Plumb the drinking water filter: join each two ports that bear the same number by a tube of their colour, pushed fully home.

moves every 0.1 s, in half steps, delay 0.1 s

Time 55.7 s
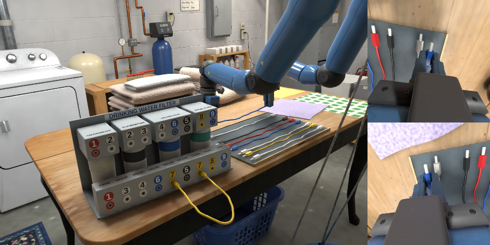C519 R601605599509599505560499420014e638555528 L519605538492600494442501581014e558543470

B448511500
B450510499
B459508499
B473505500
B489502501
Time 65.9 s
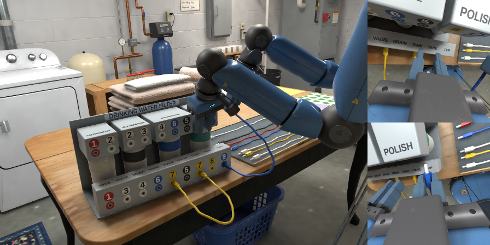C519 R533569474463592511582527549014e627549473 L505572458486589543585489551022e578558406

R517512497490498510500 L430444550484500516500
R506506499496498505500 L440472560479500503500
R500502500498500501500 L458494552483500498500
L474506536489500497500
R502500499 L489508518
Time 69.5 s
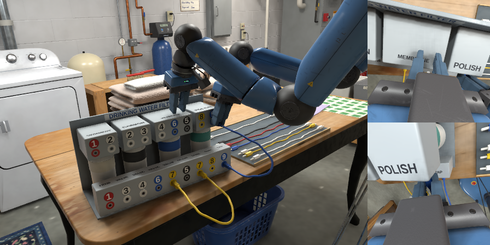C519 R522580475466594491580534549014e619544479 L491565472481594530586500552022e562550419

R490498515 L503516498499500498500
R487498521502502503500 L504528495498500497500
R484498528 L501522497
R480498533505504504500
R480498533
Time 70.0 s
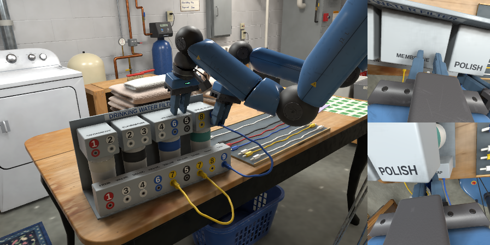C519 R521580476467594489580534549014e618543479 L491566471481593531586500552022e562550419

hold
hold
hold
hold
R483496526507504505500
R482496529
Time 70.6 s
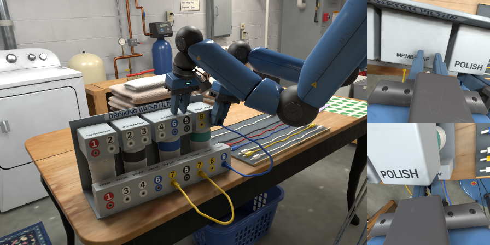C519 R521580477466594490580534549014e618543480 L491566471481593531586500552022e562550419

hold
hold
R488498519505504504500
R495500507502502503500
R499500498500500500500
R503502494
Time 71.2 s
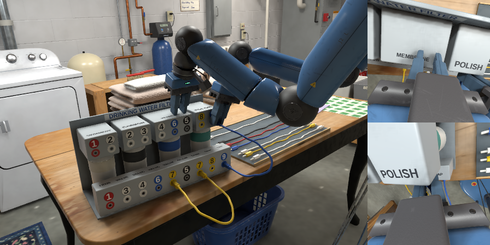C519 R521580477466593490580535549014e619543479 L491566471482594530586500552022e562550419

R505502493
L499520503
hold
hold
R502502496498498497510 L499502503
R500502500498498497508 L500486500
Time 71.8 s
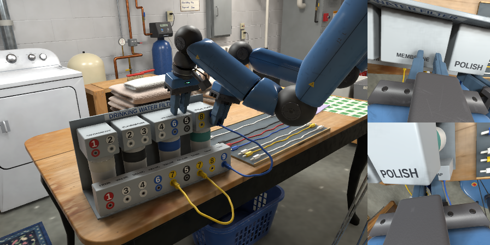C519 R521580477466593490580534549014e619543479 L491566471483594529586500552022e562550419

R500502500499500498500 L500484500
L500490500
hold
R502498499
R506488499501500502500
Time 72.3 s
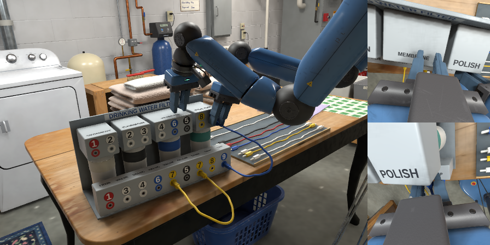C519 R521580476466594490580534549022e619543479 L491564471483594529586500552022e561549420

R510474497505502504500 L500500500503500501500
R512456497512506509500 L500496500507498505500
R515442498520510514500 L504494500512498509500
R527440507524516518500 L511490503516496512500
R541444523527520519500 L520488507517494513500
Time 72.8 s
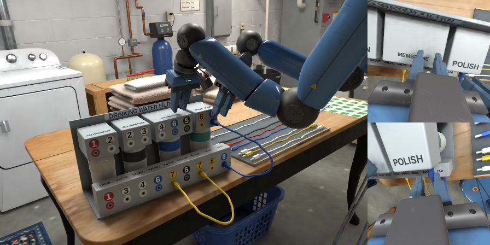C519 R525568477456590506580536548022e624547476 L492563472477590537585500553022e565552417

R560468539522522515500 L532484511515488510500
R575494554512522509500 L541484515512482505500
R589520566501522502500 L548488519509478499500
R599536572493520495500 L553490520505474497500
R602546573488520491500 L556494521506470494500
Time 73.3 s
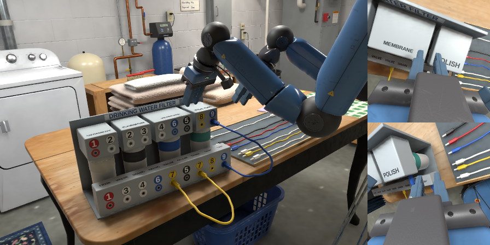C519 R547568492454586522586537534022e643556478 L503560476466585540574497568022e576556414

R602548573484522488500 L556496521508468493500
R602550573482524485500 L555498519508464493500
R602550573484528484500 L557500518508462491500
R604550572486530483500 L555500519512462489500
R603548570486534483500 L555502519515460489500
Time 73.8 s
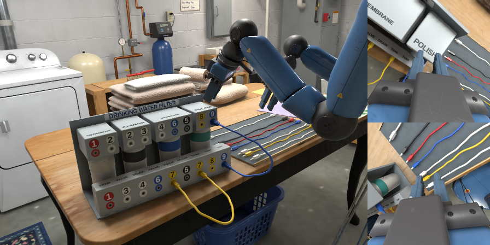C519 R572580510469593517595530509022e658560480 L518559481460585535549488586022e583558414

R601548571486538483500 L556508521515456489500
R601548571488540484500 L555518519515454487500
R598548570492540486500 L552538518512456481500
R597546568495542487500 L552564518506456478500
R592544567495544487500 L551588517498458473500
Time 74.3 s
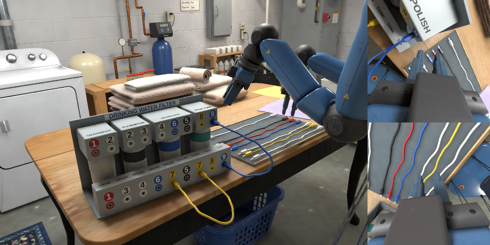C519 R603594531489598514593515467022e671561478 L534568486459587526503473596022e591559412

R588542564496546489500 L549606518492458470500
R584542562497546490500 L547612517485458467500
R581540560497544490500 L546610515483458466500
R576536555495542491500 L542602513484456468500
R569532550495538491500 L539590512487458473500
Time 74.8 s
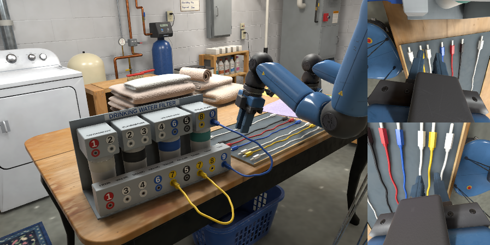C519 R624604546502599510575505434022e672561478 L546595490478598504462488592022e591558417

R554524541496530493500 L531570510492466482500
R537516527497522495500 L522548506496476489500
R521510516499512498500 L513526502499488494500
R508504507502504499500 L504510502501496497500
hold
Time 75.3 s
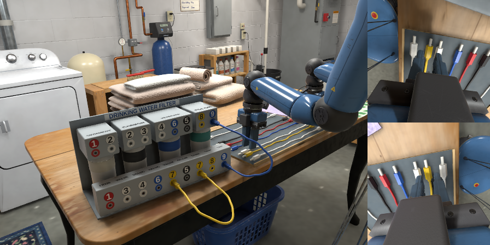C519 R635610554508600506559500420022e670561481 L552609492492599494441500581022e589557423

L500500500
hold
hold
R502510499500500500496 L502510499500500500496
R501520497500498500500 L503520498
R501524497 L503524498
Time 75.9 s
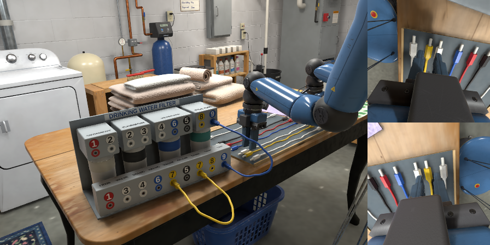C519 R635611554508599506559500420022e670561481 L552611492492600494441500581022e589557423

R501522497 L502522499
R498514501 L499514503
R496506505 L496506505
R498508504 L498508504
R498514501 L498514501
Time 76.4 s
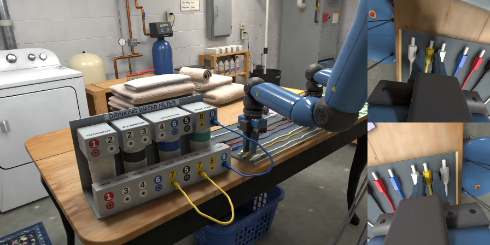C519 R635615554508599507560501420018e670561481 L552615493492600494441500581018e589556423

R500518500 L500518500
R500520500497500499482 L500522500498500501482
R499514503
hold
hold
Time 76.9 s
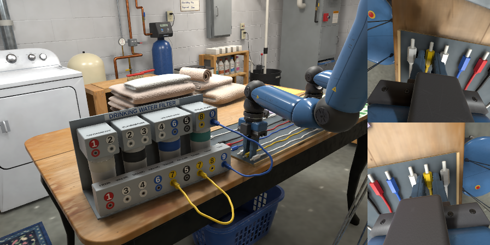C519 R635618553508600506560500420018e670561481 L553618492492599494441500581018e589557423

hold
hold
hold
hold
R498488501 L497488499
R496470500502498499500 L498470497500502500500
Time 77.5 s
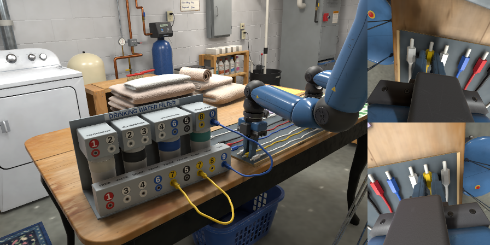C519 R635617553508600506560500420014e670561481 L552617492491599494441500581014e589557423

R485446490504492500500 L498446489504508502500
R474430476507484500500 L499430478507518505500
R456420461512474500500 L496420465509530508500
R439420447514464501500 L491418457511540512500
R425428435517458502500 L486426452514548513500
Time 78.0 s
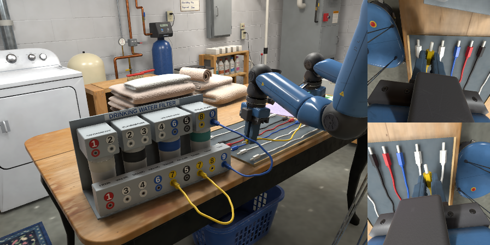C519 R625598546506598516574507434014e672561477 L551598486485599504460490591014e592559413

R415438429518454499500 L482434453514552513500
R409446426517454497500 L477438456515552514500
R407452422517454497500 L472438460516552516500
R404456422518456499500 L470438464516550516500
R403460420518458499500 L468440465516546516500
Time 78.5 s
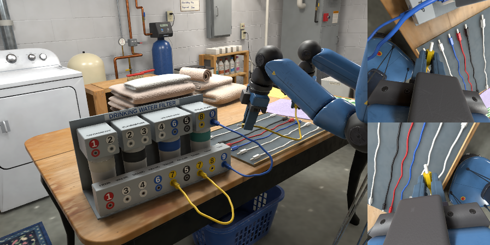C519 R601583525497594534595513473014e670561478 L545580474480594528510473596014e598561399

R403462420518458499500 L468446465515542519500
R403464420516460500500 L468452465514540517500
R402462418515462498500 L468464465511538515500
R402462418514464496500 L468478465507536512500
R401462416512466497500 L468488465504536511500
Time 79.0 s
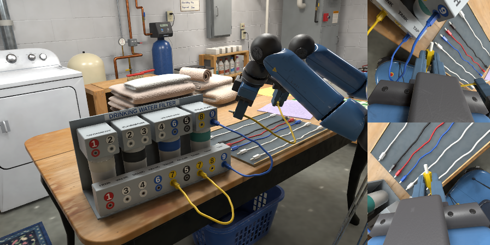C519 R574573503484588546599512511014e654559477 L536569464481586547548467581014e601561396

R402462418511468498500 L468496465502534511500
R400464426507470496500 L468502465501532509500
R398464439503472494500 L469506467500530507500
R395468459499476491500 L471514470498526504500
R393472479497478490500 L474528471494524501500
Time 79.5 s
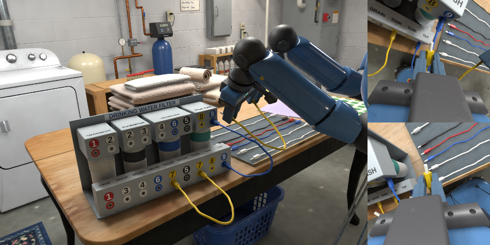C519 R549564485476586546593506536014e635553471 L528569456489585552571470564014e598561398

R400480498495482491500 L477550476486522496500
R407488510493486492500 L481576479480522489500
R419496517491490492500 L486598483474520483500
R431502517488492491500 L488608484470520480500
R444504514487492494500 L490596487474516483500
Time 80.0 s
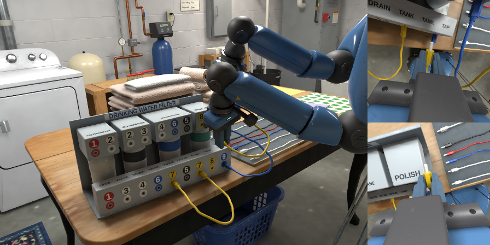C519 R523560486479590538587500549014e612537470 L523589450508592538580472553014e590560401

R459502510489494493500 L492574491480512486500
R478500506493498495500 L496546493488508491500
R488500503 L500524496
R497500502498500501500 L501508497497500499500
L502500499
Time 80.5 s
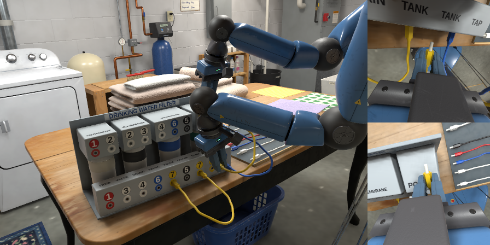C519 R515561487482594530586500552014e603528473 L521604448519595524582471550014e583559404

hold
hold
hold
hold
R502506499 L504514507
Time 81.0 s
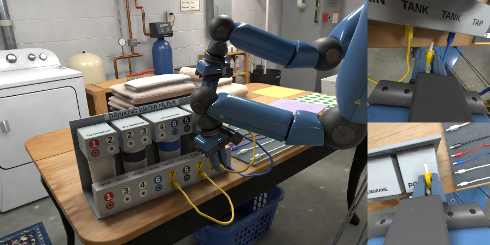C519 R515561488482594530586500552014e603528474 L521604448520595524581471550014e583559404

R502512499 L507532512
R502518499 L508540514
R502520499 L505538516
R500516500 L498522517503500501500
R500508500 L492506518
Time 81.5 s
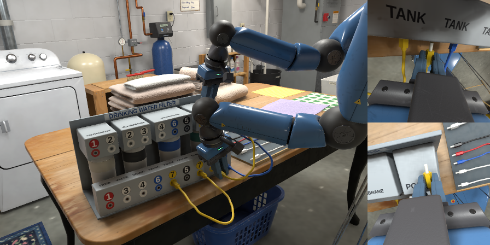C519 R515565487482594530586500552014e603529473 L522613451520595524581471550014e584559405

L489500518
R502500499 L489498518
L488498519
L489498518501500502500
L490498515
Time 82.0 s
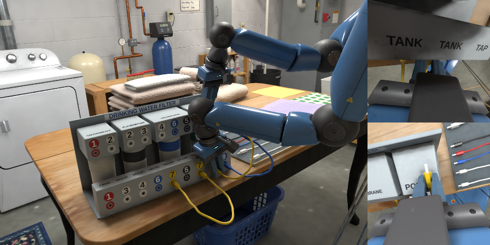C519 R515565487482594530586500552014e604530473 L520613456520595524582470550014e580558407

hold
hold
hold
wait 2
R498502504
hold
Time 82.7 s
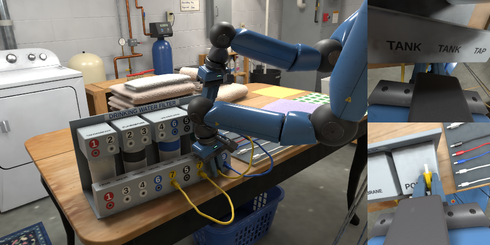C519 R515565487482594530586500552014e604530474 L519613456520595524582470550014e580558407

hold
R499500503
hold
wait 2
R502512499499500498500 L491496512
R503522498 L486496520504500502500
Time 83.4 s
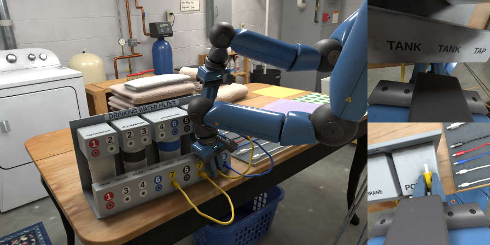C519 R515566487482594530586500552014e604530474 L519613456520595524582470550014e579558407

R502518499499498498500 L482494524505500504500
L479494528506498506500
L479494528
hold
hold
